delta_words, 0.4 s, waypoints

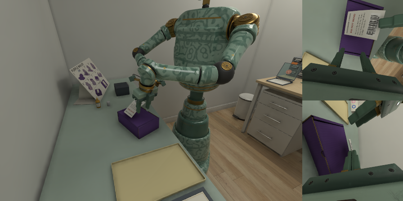R -61 366 719, -51 37 -78, -28 -93 -25, 0. L -44 359 604, -16 97 20, 76 -1 65, 47. Base. Camera 1314, 0 46 89, 100 1 0

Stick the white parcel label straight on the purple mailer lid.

R right 4 down 33 away 5 tipaway 0 close 1 L left 35 down 10 away 38 ccw 1 B500500500
